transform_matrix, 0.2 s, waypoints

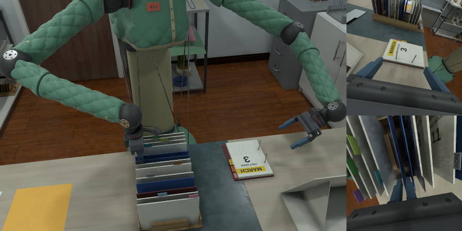R 739 -327 150, 2 8 -100, 97 -26 0, 10. L 856 282 128, -23 -81 -54, -96 27 0, 110. Base. Camera 1575 -504 1012, -74 28 -62, 38 92 -3
right matrix: 0.254 0.967 0.022 0.739 0.963 -0.255 0.085 -0.327 0.088 -0.001 -0.996 0.150; gripper: 0.010
left matrix: -0.141 -0.964 -0.227 0.856 -0.522 0.267 -0.810 0.282 0.841 0.004 -0.541 0.128; gripper: 0.110
base: 0.000 0.000 0.000

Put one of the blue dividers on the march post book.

right matrix: 0.254 0.967 0.022 0.739 0.963 -0.255 0.085 -0.327 0.088 -0.001 -0.996 0.158; gripper: 0.000
left matrix: -0.142 -0.964 -0.227 0.856 -0.522 0.267 -0.810 0.283 0.841 0.004 -0.541 0.127
base: -0.001 0.000 0.001
